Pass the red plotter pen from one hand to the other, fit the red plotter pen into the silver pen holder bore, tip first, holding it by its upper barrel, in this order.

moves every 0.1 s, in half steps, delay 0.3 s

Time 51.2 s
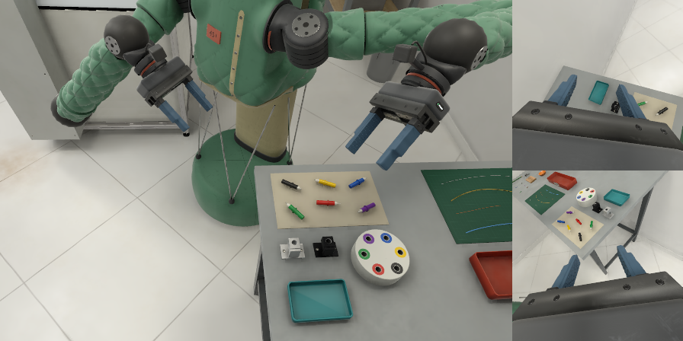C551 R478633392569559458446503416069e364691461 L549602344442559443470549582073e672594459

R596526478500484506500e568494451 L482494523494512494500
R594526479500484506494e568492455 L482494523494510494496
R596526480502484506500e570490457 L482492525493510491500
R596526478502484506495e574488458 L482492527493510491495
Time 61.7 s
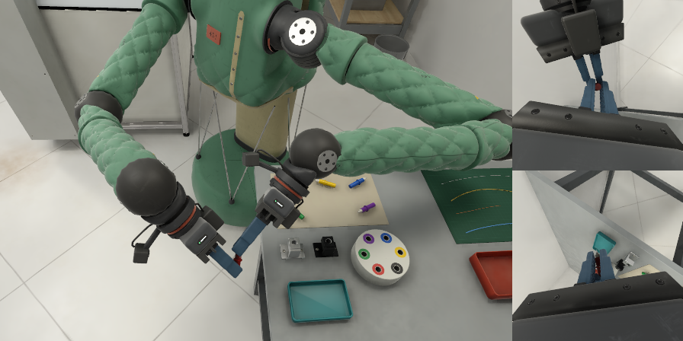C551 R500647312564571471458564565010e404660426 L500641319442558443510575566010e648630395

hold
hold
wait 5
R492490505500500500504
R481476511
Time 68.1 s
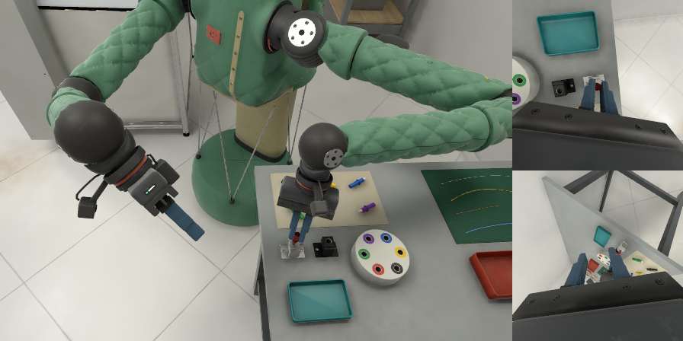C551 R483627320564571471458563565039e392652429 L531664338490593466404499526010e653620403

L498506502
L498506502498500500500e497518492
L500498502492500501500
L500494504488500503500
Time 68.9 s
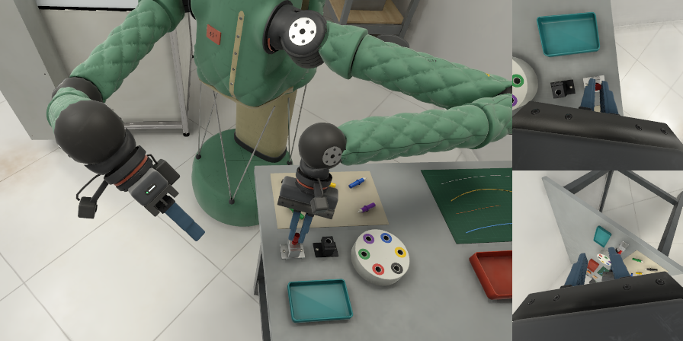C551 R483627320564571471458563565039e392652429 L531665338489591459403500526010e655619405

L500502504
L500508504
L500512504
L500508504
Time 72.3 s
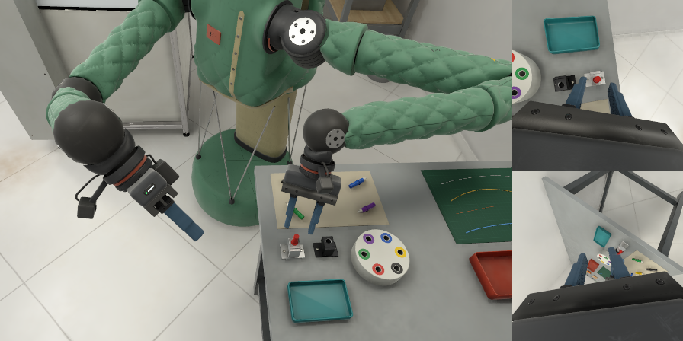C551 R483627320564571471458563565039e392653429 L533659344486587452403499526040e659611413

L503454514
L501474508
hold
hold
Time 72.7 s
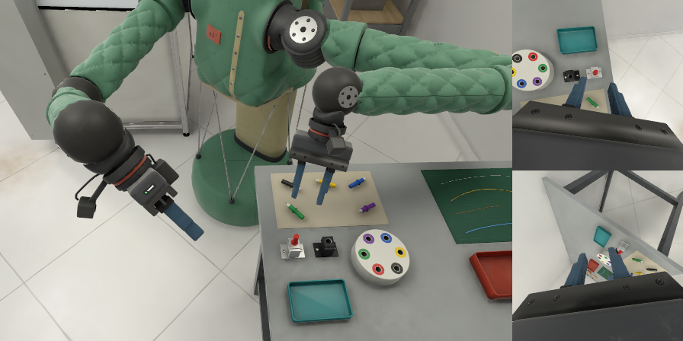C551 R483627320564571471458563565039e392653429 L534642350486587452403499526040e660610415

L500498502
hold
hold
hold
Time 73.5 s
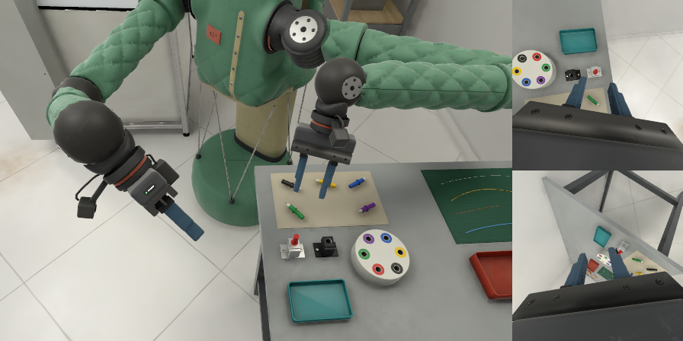C551 R483627320564571471458563565039e392653429 L534639350486587452403499526040e660610415

hold
hold
hold
hold
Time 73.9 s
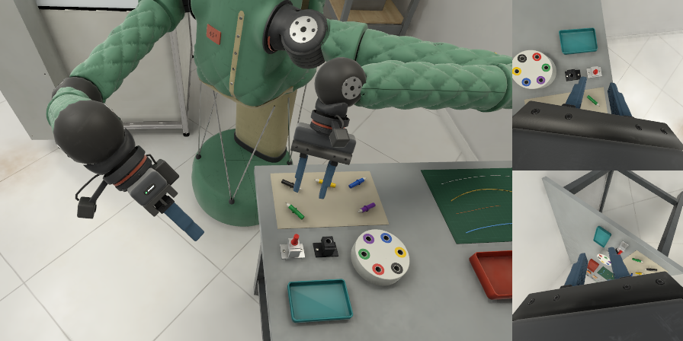C551 R483627320564571471458563565039e392653429 L534639350486587452403499526040e660610415

done
